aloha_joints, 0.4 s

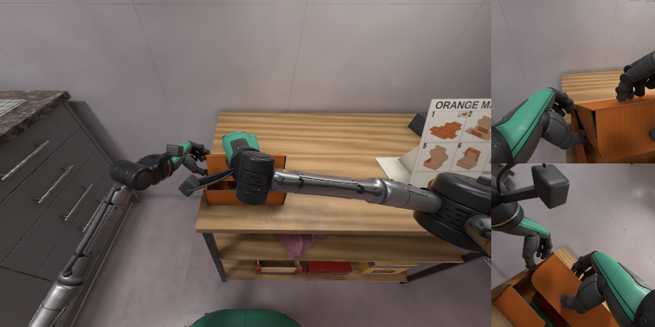R joints 69 29 -79 124 8 -86 70, 480 28 937, 41 1 -91, 88 25 40, 43, tips 16 16 125, 21 74 125, 4 74 125, -13 69 122, -27 70 109. L joints 11 25 -11 119 32 -55 40, 526 116 875, 22 -59 -77, -97 -13 -18, 43, tips 17 -18 125, 20 -76 125, 4 -77 125, -13 -77 122, -27 -79 109. Torso joints 234. Base. Head 0 39. Camera 141 -1 1286, 69 0 -73, 0 -100 0
[0.192, 0.429, -0.196, 2.071, 0.555, -0.966, 0.702, 0.45, 0.017, -0.018, 0.125, 0.020, -0.076, 0.125, 0.004, -0.077, 0.125, -0.013, -0.077, 0.122, -0.027, -0.079, 0.109, 1.204, 0.512, -1.382, 2.164, 0.137, -1.506, 1.218, 0.45, 0.016, 0.016, 0.125, 0.021, 0.074, 0.125, 0.004, 0.074, 0.125, -0.013, 0.069, 0.122, -0.027, 0.070, 0.109, 0.234, 0.000, 0.000, 0.000, -0.002, 0.682]

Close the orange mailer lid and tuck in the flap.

[0.186, 0.429, -0.202, 2.053, 0.550, -0.946, 0.686, 0.51, 0.000, -0.012, 0.123, 0.022, -0.077, 0.125, 0.004, -0.077, 0.125, -0.013, -0.077, 0.122, -0.027, -0.079, 0.109, 1.167, 0.528, -1.454, 2.169, -0.017, -1.466, 1.254, 0.44, 0.015, 0.017, 0.125, 0.021, 0.073, 0.125, 0.004, 0.074, 0.125, -0.013, 0.070, 0.122, -0.027, 0.070, 0.109, 0.234, 0.000, 0.000, 0.000, 0.000, 0.681]
